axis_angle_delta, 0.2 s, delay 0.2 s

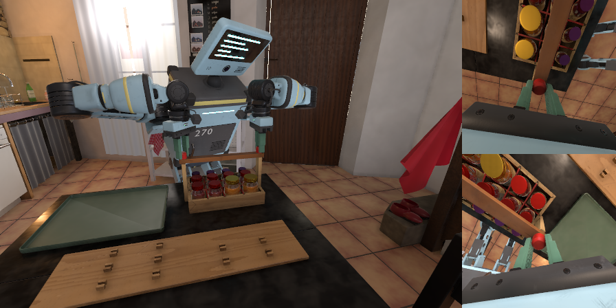R 357 -253 932, -2 0 -100, 49 -87 0, 25. L 458 13 933, 2 1 -100, -94 33 -1, 25. Base. Camera 1021 -483 1172, -79 51 -33, 55 84 -1

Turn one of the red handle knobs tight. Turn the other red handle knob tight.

right position: 0.2 0.1 0.1; rotation: -0.01 -0.02 -1.00 43.6; gripper: 0.0
left position: -0.1 -0.4 0.2; rotation: 0.00 0.00 -1.00 48.3; gripper: 0.0
